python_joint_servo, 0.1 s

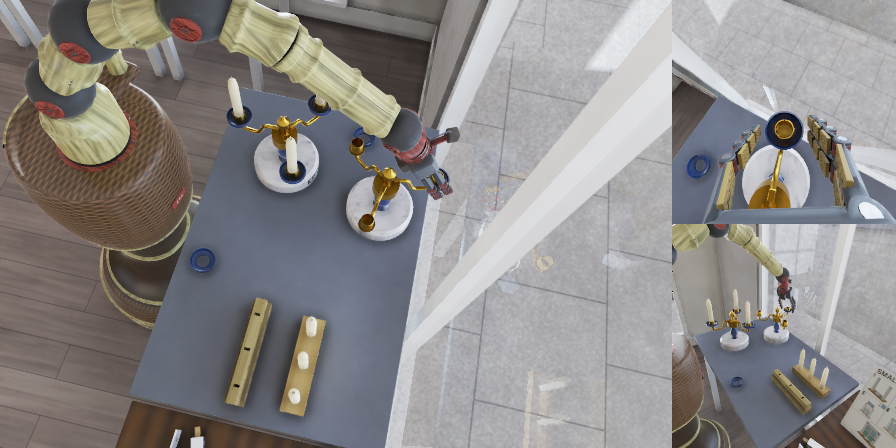R joints -13 34 20 75 27 28 131, 799 235 185, 36 30 -88, 65 -76 1, 78. Torso joints 247. Camera 762 -411 1247, -11 38 -92, 92 39 5
arm.servo_j([-0.222, 0.595, 0.349, 1.304, 0.471, 0.492, 2.283])
arm.gripper.move(0.078)
torso.move(0.247)

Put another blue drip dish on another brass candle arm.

arm.servo_j([-0.219, 0.580, 0.348, 1.315, 0.468, 0.497, 2.283])
